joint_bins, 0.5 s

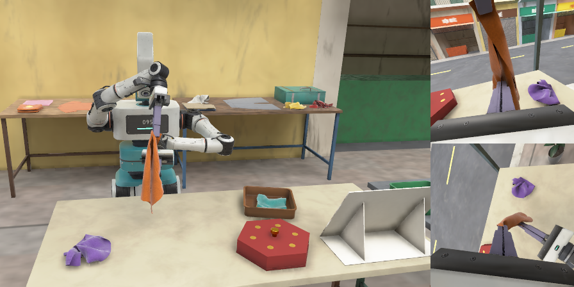R joints 120 -6 -76 45 -105 103 133, 601 2 1194, 53 -10 -84, -84 -11 -52, 2. L joints 79 22 -84 114 7 -83 82, 598 -5 1019, 95 -17 -26, -18 -98 0, 2. Torso joints 286. Base. Camera 2008 -117 1606, -93 23 -30, 23 97 4

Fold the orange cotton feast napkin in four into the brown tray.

125 137 126 147 129 126 103 0 134 137 129 133 142 133 114 9 128 128 128 128
